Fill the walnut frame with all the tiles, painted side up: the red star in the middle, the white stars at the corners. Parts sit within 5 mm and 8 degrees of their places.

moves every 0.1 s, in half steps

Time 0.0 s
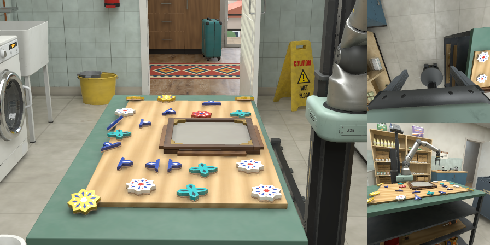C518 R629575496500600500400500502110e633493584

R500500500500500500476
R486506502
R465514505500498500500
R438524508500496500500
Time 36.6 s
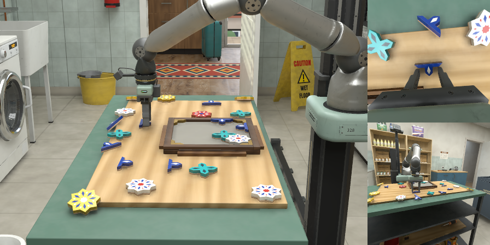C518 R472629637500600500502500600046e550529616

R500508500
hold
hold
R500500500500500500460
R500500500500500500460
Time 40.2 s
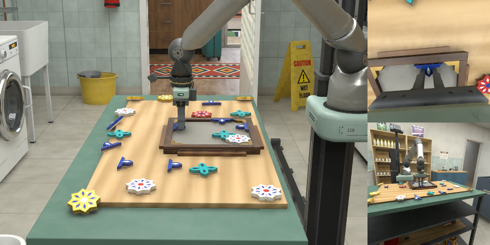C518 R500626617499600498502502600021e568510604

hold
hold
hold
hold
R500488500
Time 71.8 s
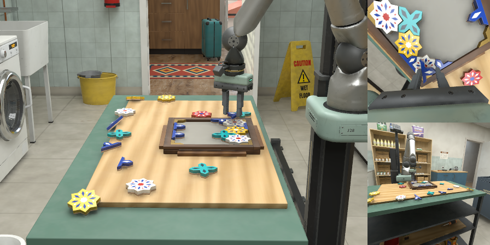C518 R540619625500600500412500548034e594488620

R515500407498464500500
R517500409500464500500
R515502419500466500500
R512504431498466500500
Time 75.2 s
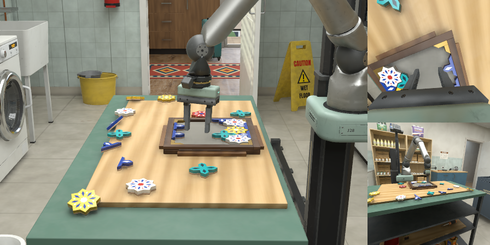C518 R511621593496600497405498531048e578500606

R400500490495522505500
R398500490495522503500
R398500490495522503500
R401500488495522503500e452558485
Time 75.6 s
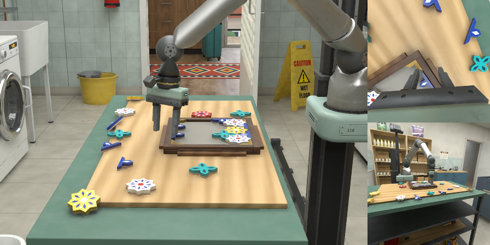C518 R488621590493600494412497547048e567511604

R400500490495522503500
R399502488495520503500
R398500492495520505500
R398500490495522505500
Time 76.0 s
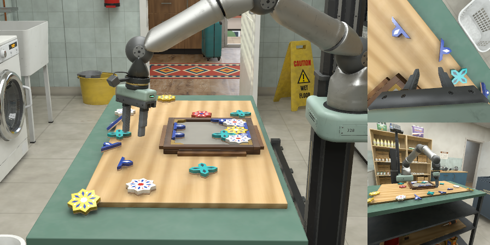C518 R463621587489599492422497563048e555528603

R409502489495522503500
R422504491494520503500
R444506494494518503500
R464510497495516503500
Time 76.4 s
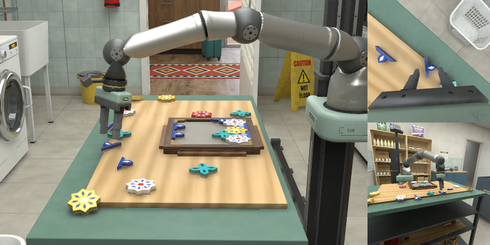C518 R449622586487599490433498574048e545548606

R480508495
R492504499498504502500
hold
hold
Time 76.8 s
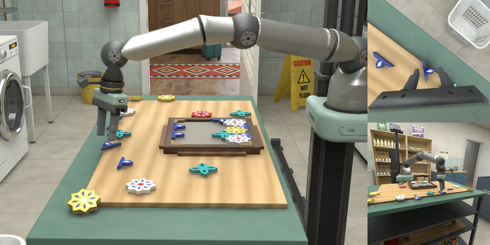C518 R447623585486598490435499576048e543552607

hold
R498500500
R498508500498496502500
R499520504495490503500
R499524504495490503500
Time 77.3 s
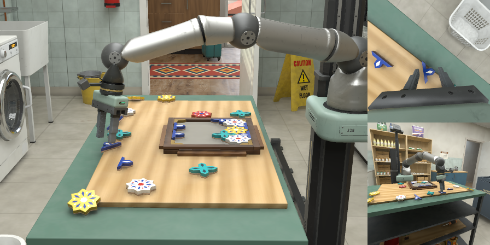C518 R447625586485598487432499574048e543551607

R500522502
R500518500
R500510500
R500504500
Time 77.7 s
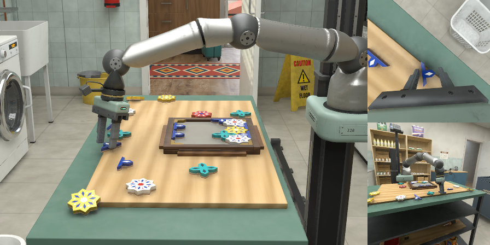C518 R447629586485598486431499572048e543552608

hold
R500500500500500500460
R500500500500500500460
R500500500500500500465
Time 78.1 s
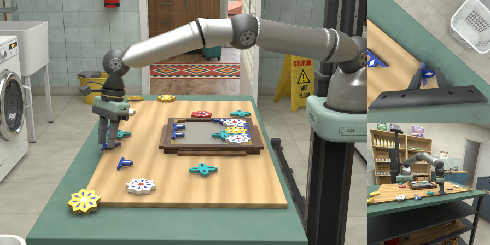C518 R447629586485598486431499572035e543552607

hold
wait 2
R502480500
R508462499500504498500
R529456498500516498500
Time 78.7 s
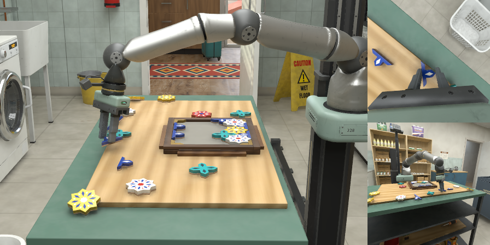C518 R448624586485598486433500574034e544549607

R551464497500524498500
R577472497502528500500
R593486497502530498500
R602494496500530498500
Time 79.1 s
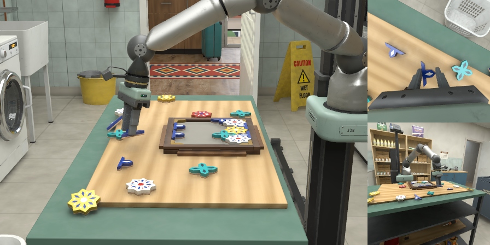C518 R466619585482598490451500587034e556527601

R602500496500530498500
R602502496502530498500e569438465
R602502496502530498500e569446465
R602500496500530498500e570450473
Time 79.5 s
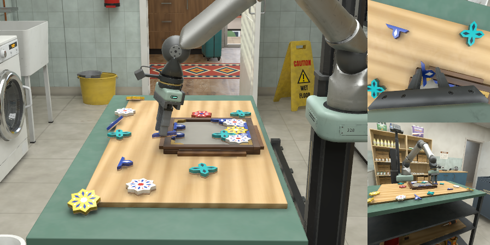C518 R488619584481598495473499596034e572511594

R597500497500530500500
R587504496502528500500
R575506496502528500500
R555510498500526500500
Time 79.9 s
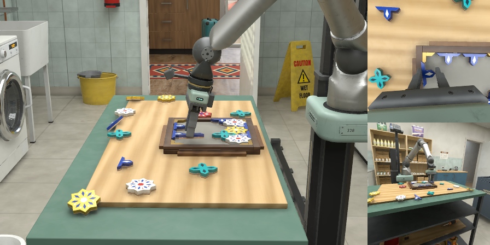C518 R507620584479598500495499600034e586503589

R535512499500522500500
R516512498500512500500
R506508499500504500500
hold
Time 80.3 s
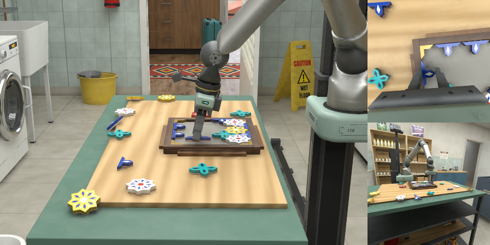C518 R510622584479598501503499600034e589503587

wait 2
R500502500
R500506500500500502500
R500508500
R500508500500498502500
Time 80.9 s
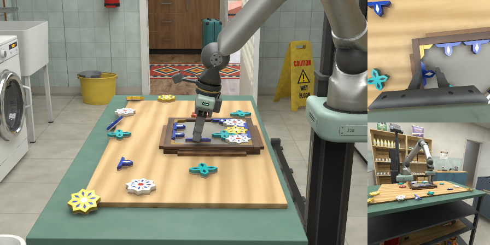C518 R510623584478598501503499600034e589503587

R500508500
R500506500
R500506500
hold
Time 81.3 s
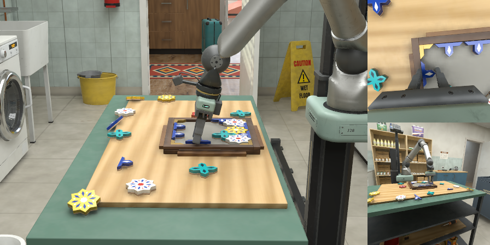C518 R510625584478597501502499600034e588504587

R500502500500500500510
R500500498500500500509
hold
R500500500
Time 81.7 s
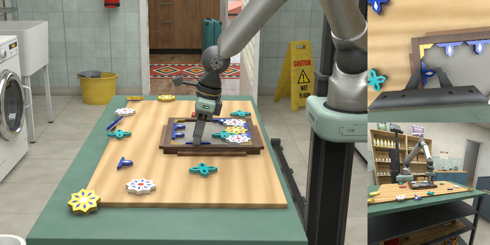C518 R510625583478597501502499600043e588504587

hold
hold
hold
hold
R498492498
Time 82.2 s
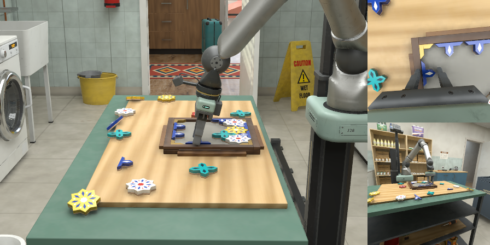C518 R510625584478598501502499600043e588504587

R495484493
R487482476500502500500
R476486454500504500540
R463490434500504502540
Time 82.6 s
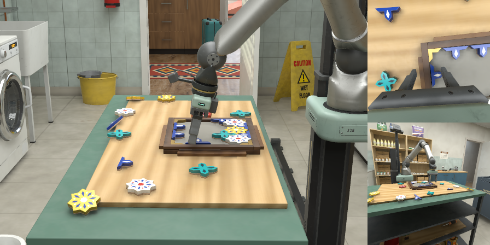C518 R506621576477597501504500600079e589505584

R455494421500502502522
R453498415500502502500
R453500415500504502500
R451500414499504504500
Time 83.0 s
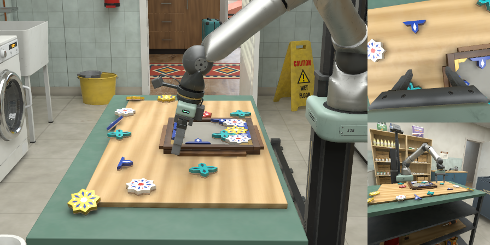C518 R496620557476597502507500600085e586515574

R451502414
R453502415500502502500
R453500415500504502500
R453500415
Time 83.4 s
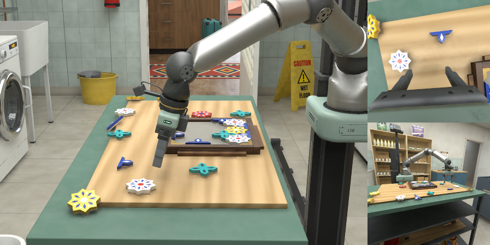C518 R485621538475597503509499600085e580530567

R451500416499502504500
R454504425
R463508434497502504500
R472514452497504504500
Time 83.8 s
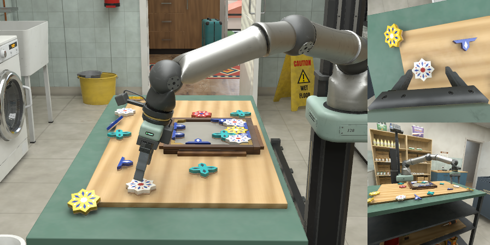C518 R477622522473596503511500599085e571549565

R484516469
R490512484
R495508493
hold
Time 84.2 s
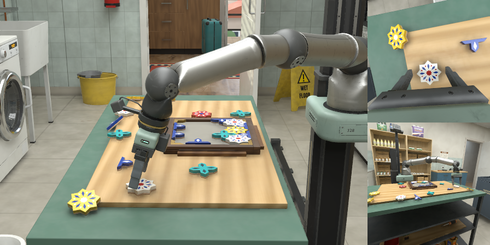C518 R475625519473596503512500599085e566557566

hold
hold
hold
R500506500
R500512500
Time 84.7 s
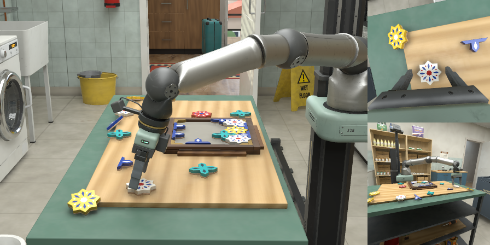C518 R475625519473596503512500599085e567558566

R500518500
R500518500
R500512500
R500506500
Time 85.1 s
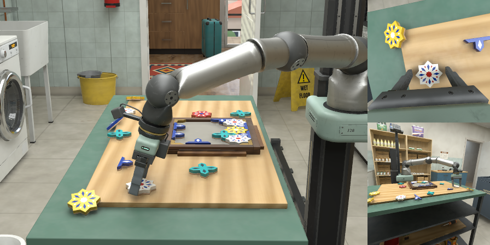C518 R475628519473596503512500599085e566559566

hold
R500502500500500500460
R500500500500500500460
R500500500500500500460
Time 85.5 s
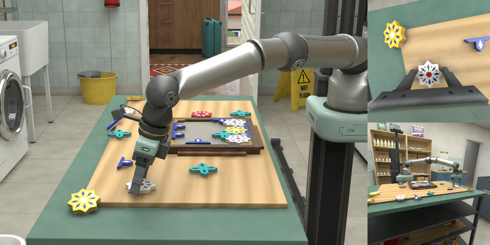C518 R475629519473596503512500599072e566559566

R500500500500500500490
R502490500500502500490
R502472502500502500490
R506458515500506500500
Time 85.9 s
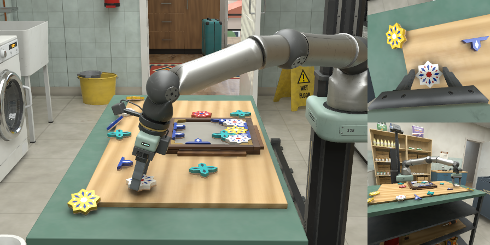C518 R475626519473596503512500599072e567557566

R515458538500516498500
R524468562500522498500
R531480581500522498500e550420491
R536490592500522498500
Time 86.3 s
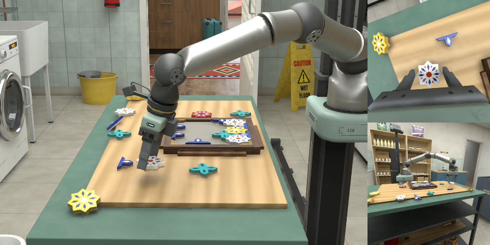C518 R481619535475596507528501596072e575541564

R535496594500522498500
R535500596502524498500
R537500594502524500500
R537498594502522500500
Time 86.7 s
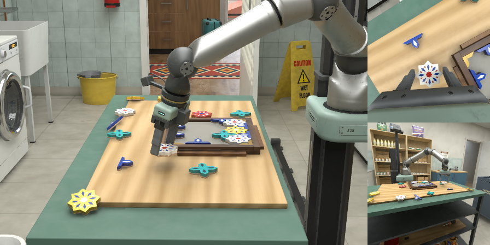C518 R489619556476596512545500589072e583528566

R535498594500522498500
R535500594500524498500
R535500594502524500500
R534500586502522500500
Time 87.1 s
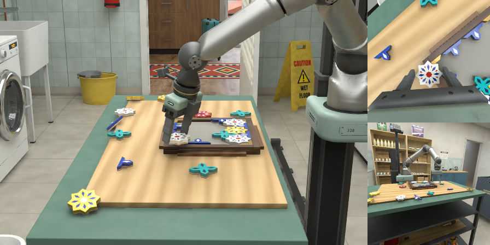C518 R497619577479596516560500580072e587519570

R530502577502522500500
R524504562502520500500
R515506540502518502500
R509506523502514502500
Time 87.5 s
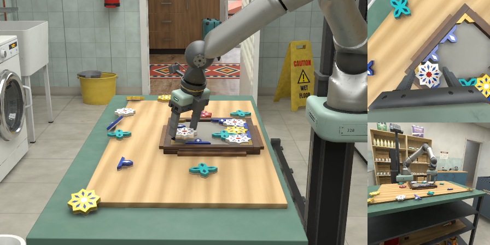C518 R501620588480596519570500571072e589516572

R505506511500506500500
hold
hold
hold
R500502500
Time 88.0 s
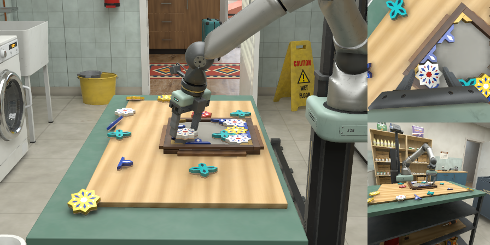C518 R501621590481596520572500569072e589516572

R498506502
R498510502
R500510500
R500510500
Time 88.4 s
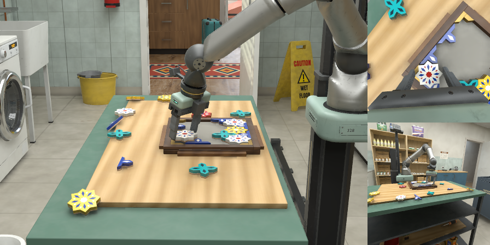C518 R501622590481596520572500569072e588517572

R500510500
R500510500
R500506500
R500504500500500502510
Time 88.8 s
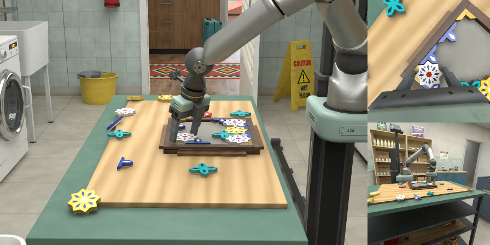C518 R501624590481596520572500569072e587518571

R500502500500500502509
hold
hold
hold
hold
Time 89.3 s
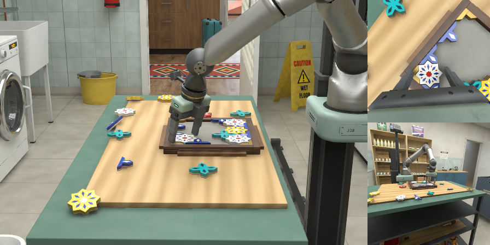C518 R501625590480596520572501569081e587518571

R500492502500500498500
R503484508500498498500
R506482527499494496500
R511484548495492493505
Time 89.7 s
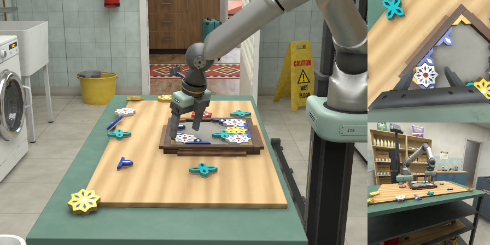C518 R502622593482596519571500571081e587515574

R514488571495492491500
R520494586495490491500e483468552
R522498590495490491500
R521500592495490493500
